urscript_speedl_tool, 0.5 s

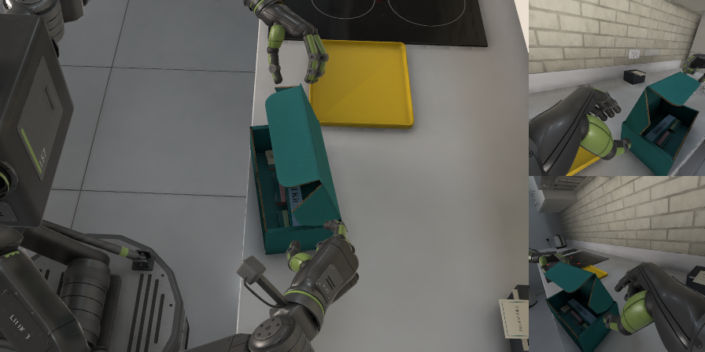R 76 852 503, -15 60 78, 85 -32 42, 26, tips 15 18 124, 15 76 125, 6 44 74, -10 40 66, -21 39 60. L 59 886 868, 0 67 -74, -91 31 28, 47, tips 15 -16 124, 21 -78 125, 4 -78 125, -13 -78 122, -28 -80 109. Base. Camera 1023, 0 81 59, 100 0 0

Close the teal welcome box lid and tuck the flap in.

speedl(in_tool([-0.013, 0.096, 0.060, 0.12, 0.05, -0.06]), a=5) # right
rq_move(185) # right
set_thumb([0.000, 0.000, 0.000]) # right
set_index([0.000, 0.000, 0.000]) # right
set_middle([0.000, 0.000, 0.000]) # right
set_ring([0.000, 0.000, 0.000]) # right
set_little([0.000, 0.000, 0.000]) # right
speedl(in_tool([0.044, -0.066, 0.005, 0.00, 0.15, -0.04]), a=5) # left
rq_move(130) # left
set_thumb([0.000, 0.000, 0.000]) # left
set_index([0.000, 0.000, 0.000]) # left
set_middle([0.000, 0.000, 0.000]) # left
set_ring([0.000, 0.000, 0.000]) # left
set_little([0.000, 0.000, 0.000]) # left
set_base([0.000, 0.000, 0.000])
